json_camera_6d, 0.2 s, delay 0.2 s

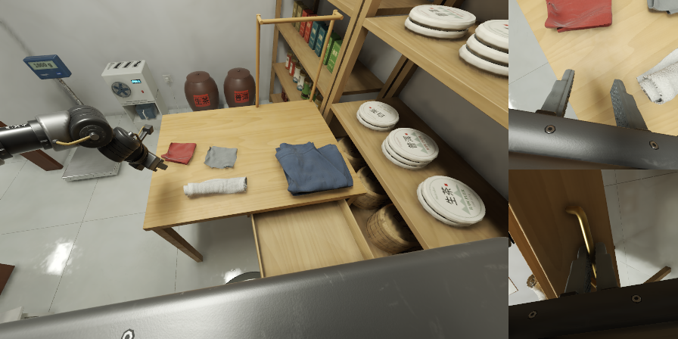R 246 419 671, -12 -37 92, 9 92 38, 8. L -363 -24 707, 1 20 98, 85 51 -11, 46. Base. Head -9 54. Camera 1504, 0 -58 -81
{"right": {"position": [0.246, 0.419, 0.671], "rotation": [0.988, -0.131, 0.078, 0.092, 0.921, 0.379], "gripper": 0.008}, "left": {"position": [-0.363, -0.024, 0.707], "rotation": [0.522, -0.836, 0.170, 0.853, 0.510, -0.114], "gripper": 0.046}, "base": [0.000, 0.000, 0.000], "head": [-0.149, 0.949]}

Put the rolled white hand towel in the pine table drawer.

{"right": {"position": [0.247, 0.434, 0.661], "rotation": [0.989, -0.124, 0.085, 0.084, 0.926, 0.369], "gripper": 0.000}, "left": {"position": [-0.363, -0.023, 0.705], "rotation": [0.522, -0.836, 0.169, 0.853, 0.510, -0.114], "gripper": 0.046}, "base": [0.000, 0.000, 0.000], "head": [-0.151, 0.949]}
